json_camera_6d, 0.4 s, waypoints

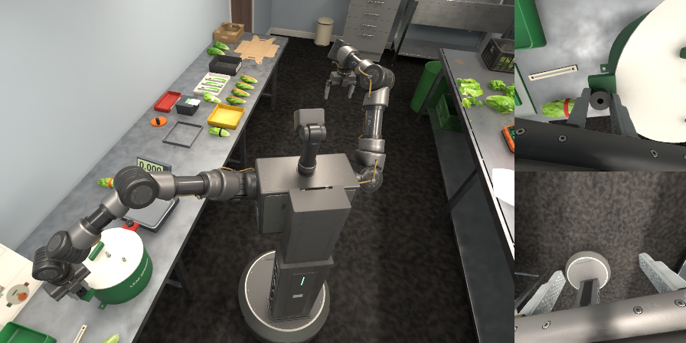R 404 -379 1442, -2 68 73, 99 -6 9, 110. L -580 395 948, -2 69 73, 58 -59 57, 29. Base. Camera 1146, 2 -68 -73
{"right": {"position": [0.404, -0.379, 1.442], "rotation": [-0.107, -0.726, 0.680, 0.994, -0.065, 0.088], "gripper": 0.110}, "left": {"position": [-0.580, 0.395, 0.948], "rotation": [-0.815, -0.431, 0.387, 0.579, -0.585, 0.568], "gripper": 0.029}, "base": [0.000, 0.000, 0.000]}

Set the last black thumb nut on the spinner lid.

{"right": {"position": [0.403, -0.379, 1.441], "rotation": [-0.107, -0.726, 0.679, 0.994, -0.066, 0.087], "gripper": 0.110}, "left": {"position": [-0.581, 0.398, 0.950], "rotation": [-0.586, -0.597, 0.548, 0.810, -0.415, 0.414], "gripper": 0.044}, "base": [0.000, 0.000, 0.000]}
